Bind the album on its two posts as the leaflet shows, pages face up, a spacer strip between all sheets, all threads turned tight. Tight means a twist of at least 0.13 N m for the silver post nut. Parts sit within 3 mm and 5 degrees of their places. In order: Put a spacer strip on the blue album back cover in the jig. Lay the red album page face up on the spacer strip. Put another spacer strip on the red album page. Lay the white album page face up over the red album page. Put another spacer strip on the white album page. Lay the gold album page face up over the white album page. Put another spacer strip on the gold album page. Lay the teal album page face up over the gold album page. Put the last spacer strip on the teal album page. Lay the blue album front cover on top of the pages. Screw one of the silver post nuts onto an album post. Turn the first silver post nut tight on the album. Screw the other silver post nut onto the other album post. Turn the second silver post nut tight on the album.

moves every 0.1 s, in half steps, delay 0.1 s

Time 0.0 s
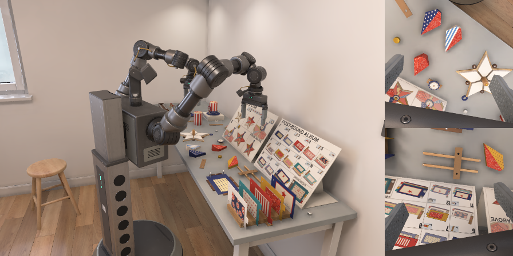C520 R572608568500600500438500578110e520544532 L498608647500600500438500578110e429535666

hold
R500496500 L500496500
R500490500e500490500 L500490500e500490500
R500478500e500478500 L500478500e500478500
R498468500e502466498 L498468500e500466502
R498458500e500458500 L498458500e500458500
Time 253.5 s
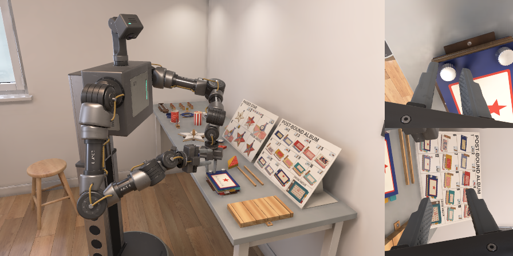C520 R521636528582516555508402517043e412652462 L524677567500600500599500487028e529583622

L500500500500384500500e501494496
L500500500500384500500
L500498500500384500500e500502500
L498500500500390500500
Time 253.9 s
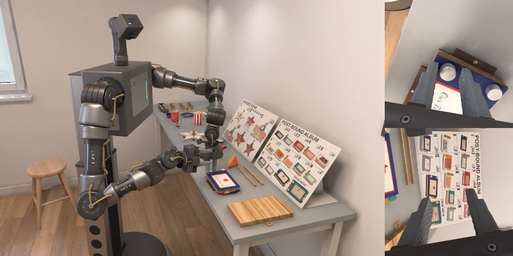C520 R521636528582516555508402517043e413652462 L524676567500600500579500561028e529582621

L500500500500428500500
L500500500500468500500
hold
hold
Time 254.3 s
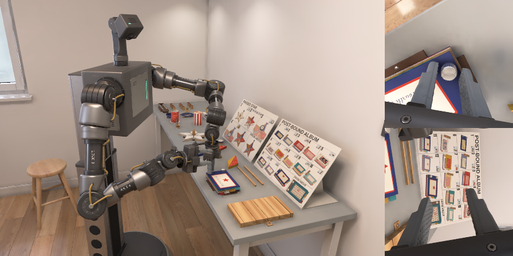C520 R521636528582516555508402517043e413652462 L524676567500600500538500593028e528584622

L500500500500500500488
hold
hold
hold
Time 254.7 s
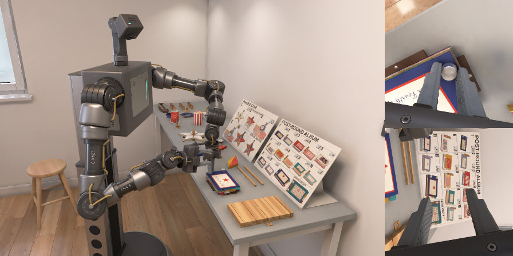C520 R521636528582516555508402517043e413652462 L524676567500600500538500593019e528584622

L500500500500508500500
L500500500500544500496
L500500500500586500500
L500500502500612500500e504476489
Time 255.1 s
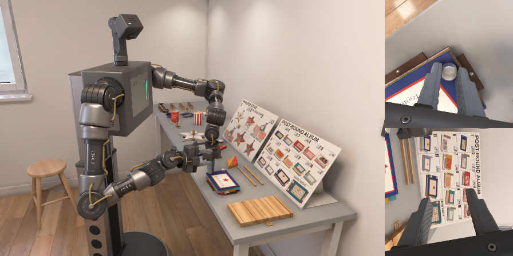C520 R521636528582516555508402517043e413652462 L524676567500600500553500585019e528584622

L500500502500616500500
L500500502500616500500
L500500502500616500500e503470485
L500500502500616500500
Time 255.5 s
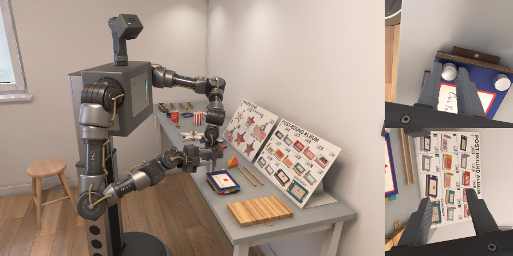C520 R521636528582516555508402517043e412652462 L524676567500600500598500522019e529580621

L500500502502616500500
L500500502502616500500
L502500502500616500500
L502500502500616500500e500470482
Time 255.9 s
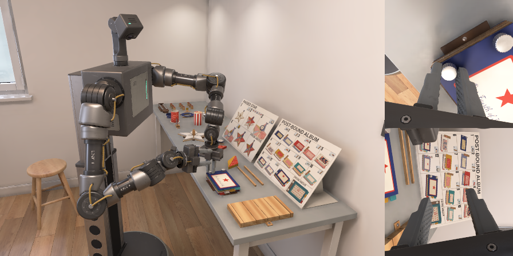C520 R521636528582516555508402517043e412652462 L523676567500600500584501446019e530574618

L502500502500618500500
L500500502500618500500
L500500500500616500500e499488494
L500500500500616500500
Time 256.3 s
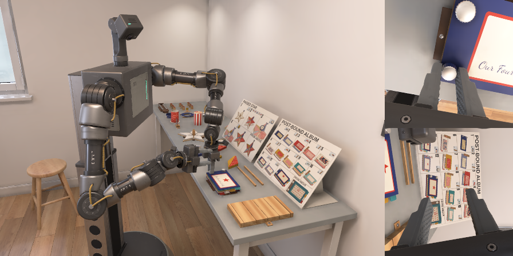C520 R521636528582516555508402517043e413652462 L524676567500600500521500402019e530569615

Re500498500 L500500500500618500500e500502502
L500500500500616500500
L500500500498616500500e501504504
L500500500498616500500e500498502
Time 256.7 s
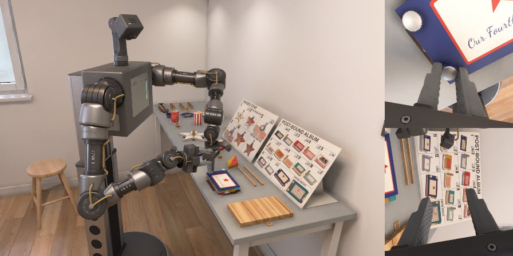C520 R521636528582516555508402517043e413652462 L524677567500600501445501416019e529568614

L500500500500618500500e500506502
L500500500500616500500
Re502500500 L500498498500616502500e500504502
L500498498500616502500
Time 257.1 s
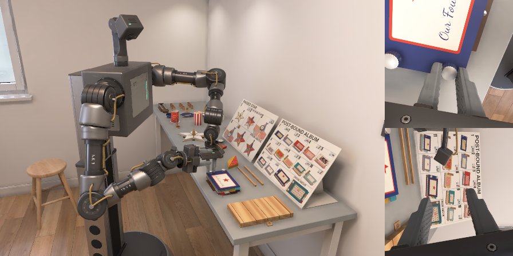C520 R521636528582516555508402517043e413652462 L524677567500600500402500480019e529568614

Re500498500 L500500500500616500500e500498500
Re500498500 L500500500500616500500e500500502
L500500500500618500500
Re500498500 L500498502500618502500e501504504
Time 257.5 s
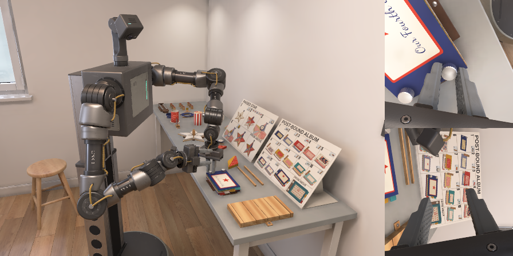C520 R521636528582516555508402517043e413652462 L524677567500600500417500556019e529568614

L500498502500616502500
L498500500500616500500
L500500500500608500500
L498498500500572500500
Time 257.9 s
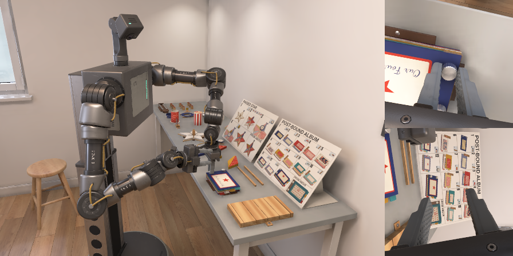C520 R521636528582516555508402517043e413652462 L524677567500600500481500598019e529567613

L498498500500532500500
hold
hold
hold
L500500500500500500510
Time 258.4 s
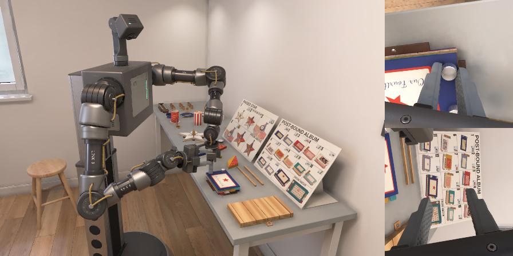C520 R521636528582516555508402517043e413652462 L524677567500600500504500600019e529565611

L500502500500492500509
L500502500500456500500
L500502500500414500500
L500502500500390500500
L500500502500384500500
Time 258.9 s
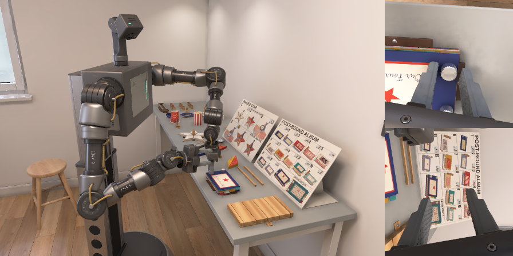C520 R521636528582516555508402517043e413652462 L524677567500600500477500597028e529567613

L500500502500382500500
L500500500500382500500
L498500500500382500500
L500500500500384500500
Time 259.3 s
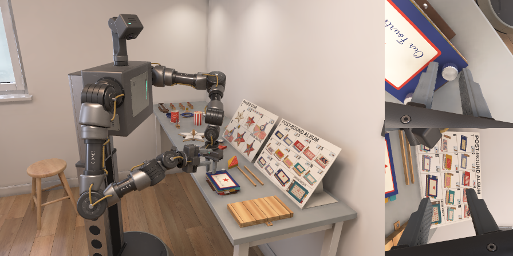C520 R521636528582516555508402517043e413652462 L524677567500600500414500552028e530573617

L500500500500384500500e498524513
L500500500500384500500
L500500500502384500500
L500500500502384500500
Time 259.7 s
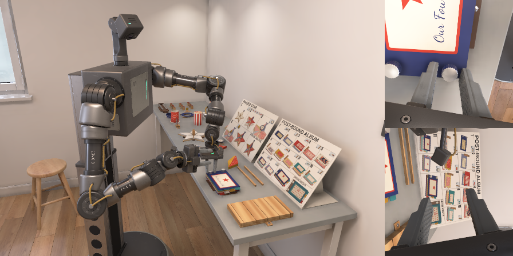C520 R521636528582516555508402517043e413652462 L524677567499600500403499476028e529578620

L498500500500384498500
L500500500500382498500e498516509
L500500500500384500500e500500500
L500500500500386500500
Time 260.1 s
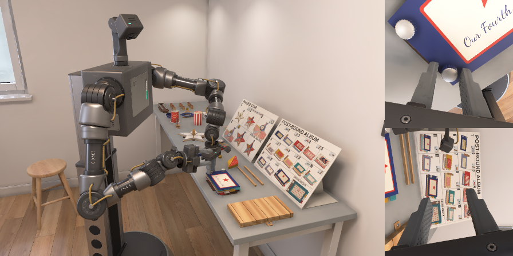C520 R521636528582516555508402517043e413652462 L524677567500600500450500414028e529583622

L500500500500384500500e501492496
L498500500500382500500
L500498500502382500500e500500498
L498502500500384500500e500502498
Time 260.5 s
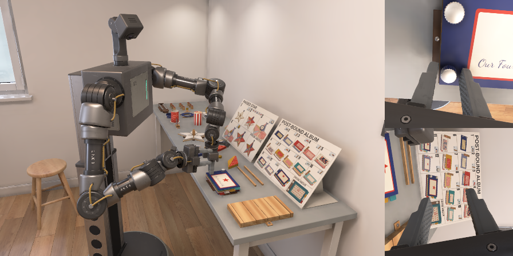C520 R521636528582516555508402517043e413652462 L524677567500600500525500403028e529582622

L500500500500384500500
L500500500500384500500e501492496
L500500500500382500500
L502498500500384500500e500500500
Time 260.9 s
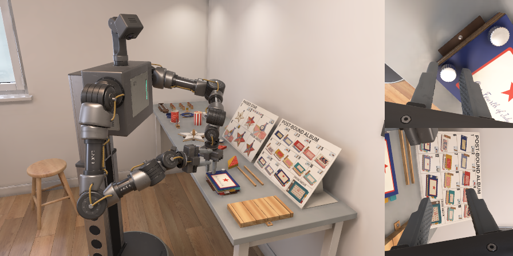C520 R521636528582516555508402517043e412652462 L524677567500600500587500450028e529583622

L498500500500384500500e500500500
L500500502500390500500
L500500500500428500500
L500500500500468500500
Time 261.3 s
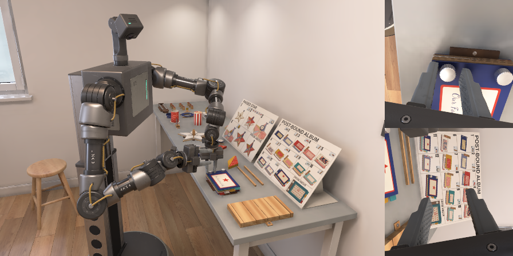C520 R521636528582516555508402517043e412652462 L524677567500600500597500525028e529583622

hold
hold
hold
L500500500500500500472
Le501494496
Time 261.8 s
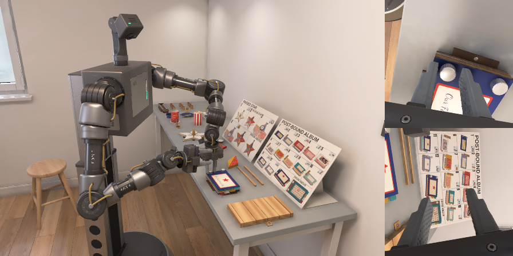C520 R521636528582516555508402517043e412652462 L524677567500600500592500538028e528584622

hold
hold
hold
hold
L500500500500524500500
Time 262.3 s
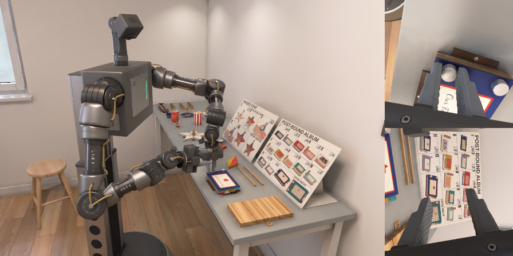C520 R521636528582516555508402517043e413652462 L524677567500600500592500539019e529583622

L500500500500566500500
L500500500500602500500
L500498500500618500500e504472489
L500498500500618500500
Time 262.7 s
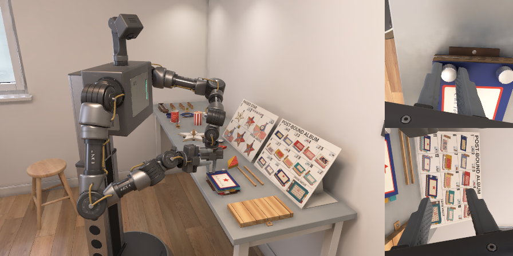C520 R521636528582516555507402517043e413652462 L524677567500600500600500502019e529581621

L500498500500618500500
L498500500500620500500e503468483
L500498500500620500500
L500498500500620500500
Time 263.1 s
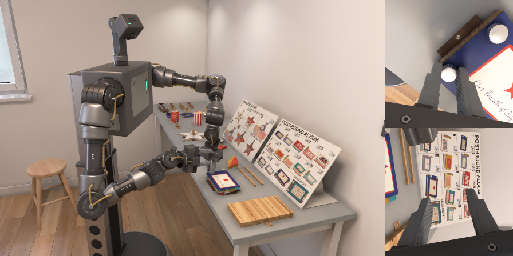C520 R521636528582516555508402517043e413652462 L524677567500600500571500430019e529576618

L500498500500618500500
L500498500500618500500
L500498500500618500500
L498500500500618500500e500488488
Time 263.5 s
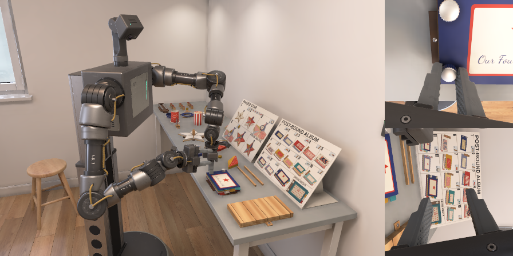C520 R521636528582516555508402517043e413652462 L524677567500600500498500400019e530571615

Re496498503 L500498500500620500500
L500498500500618500500e500498498
L500498502500620500500
L498500500500602500500e501514506
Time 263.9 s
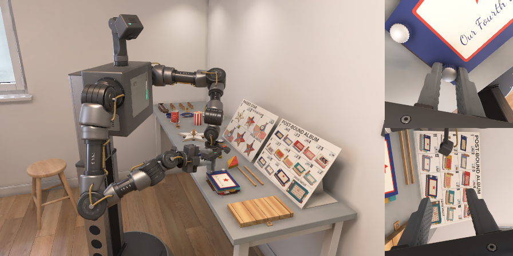C520 R521636528582516555507402517043e413652462 L524677567500600500426500432019e529568613

Re500500500 L500498502500574500500
L500500500500546500500
L500498500500538500500
L498500500500536500500
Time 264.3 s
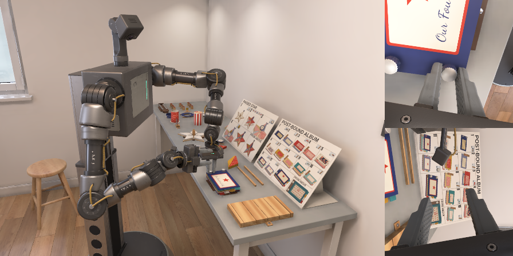C520 R521636528582516555508402517043e413652462 L524677567500600500402500481019e529568614

L498498500500536500500
L500498500500536500500e500504502
L500498500500536500500e501514506
L500498500500536500500
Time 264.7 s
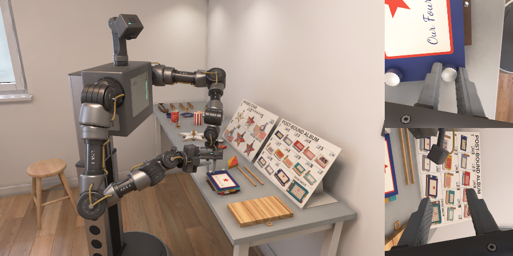C520 R521636528582516555508402517043e413652462 L524677567500600500400500505019e529568613

L498500500500536500500
L498498500500532500500
L498498500500522500500
L500498500500514500500
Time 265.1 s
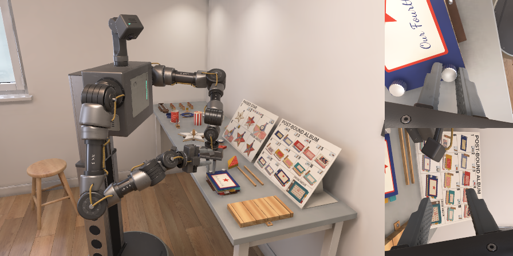C520 R521636528582516555508402517043e413652462 L524677567500600500404500528019e529568614

L500498500500512500500
L500498500500512500500
L500498500500512500500
L500498500500518500500e500504502
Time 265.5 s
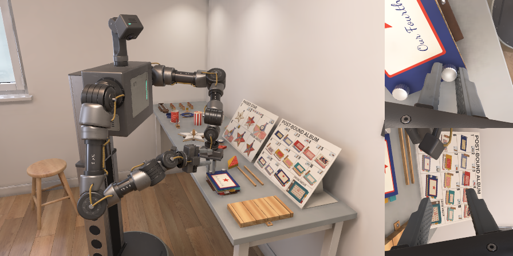C520 R521636528582516555508402517043e413652462 L524677567500600500407500537018e529568613

L498498500500526500500e500510512
Re498498502 L498498500500528500500
L498500500500522500500
L498500500500516500500
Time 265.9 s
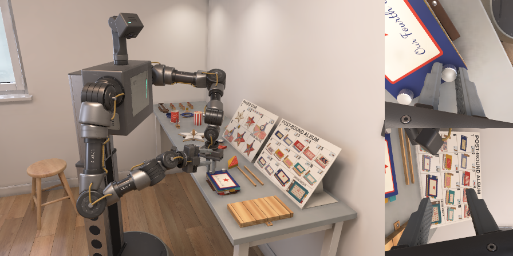C520 R521636528582516555508402517043e412651463 L524677567500600500413500550018e529569614

L498498500500514502500
L498498500500514502500
L498498500500514500500
L498498500500512500500
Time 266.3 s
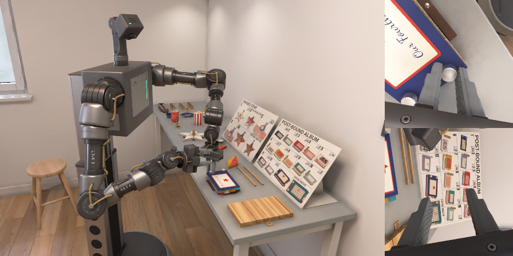C520 R521636528582516555508402517043e412652462 L524677567500600500419500558018e529569614

L498498500500512500500
L498498500500512500500
L500500500500500500500
hold
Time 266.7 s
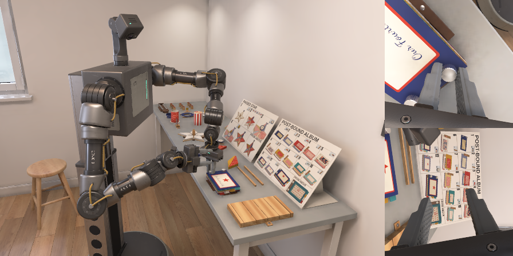C520 R521636528582516555508402517043e412652462 L524677567500600500423500564018e529568614

hold
L500500502500498500500
hold
L500500500500498500513
hold
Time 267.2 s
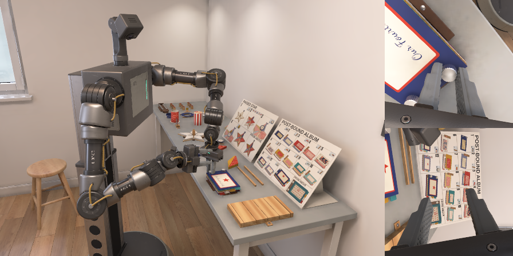C520 R521636528582516555508402517043e412652462 L524677567500600500422500563018e529568614

hold
hold
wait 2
L500486502
L498470502
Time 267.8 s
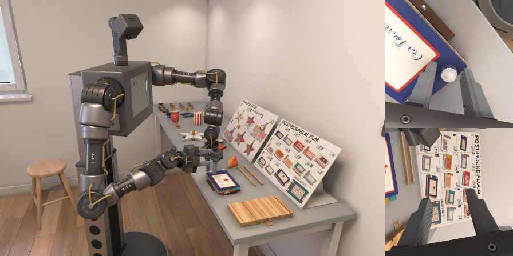C520 R521636528582516555508402517043e412652462 L524677567500600500422500562031e529569614

L491444508
L482424512
L468406525
L456398534
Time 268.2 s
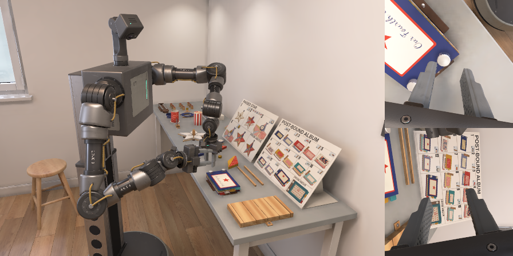C520 R521636528582516555508402517043e412652462 L522665569500600500422500562031e530561617

L449398541
L451404539e486416533
L459424531
L472446522
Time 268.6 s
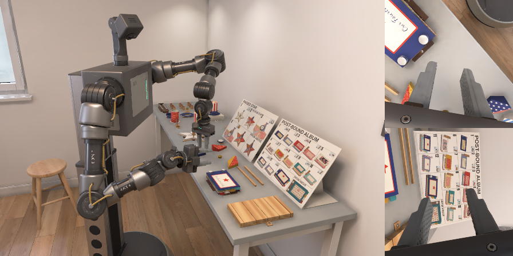C520 R521636528582516555507402517043e412652462 L512646576501600500422501562031e528545624

L484472511
hold
hold
hold
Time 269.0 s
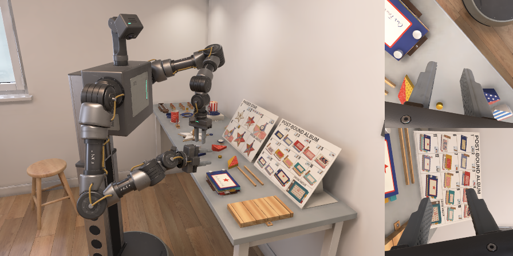C520 R521636528582516555508402517043e412652462 L510641578500600500422500562031e527539627

hold
hold
hold
hold
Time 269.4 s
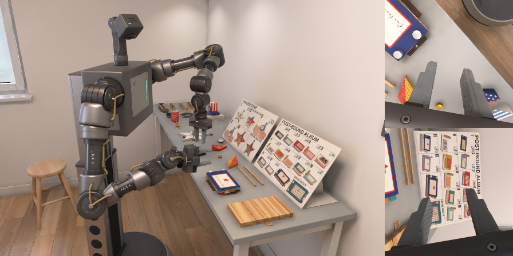C520 R521636528582516555508402517043e412652462 L510641578500600500422500562031e527539627

hold
hold
hold
hold
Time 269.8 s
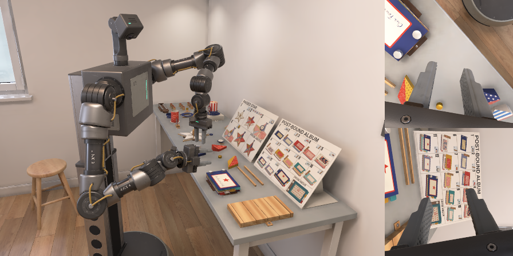C520 R521636528582516555508402517043e412652462 L510641578500600500422500562031e527539627

done
